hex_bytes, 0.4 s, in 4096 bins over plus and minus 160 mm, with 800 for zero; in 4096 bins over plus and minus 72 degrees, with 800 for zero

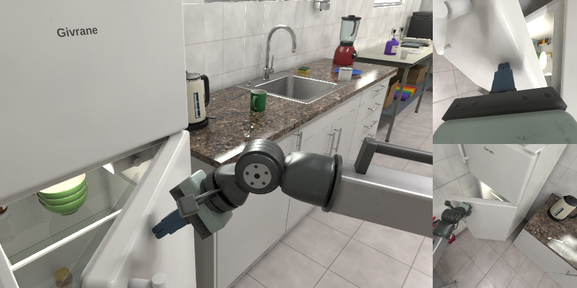R -95 373 412, -73 67 13, -57 -71 41, 0. Camera 1316, 0 45 90, 100 0 0

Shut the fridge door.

8D9AFAB687B976B7F9F2A
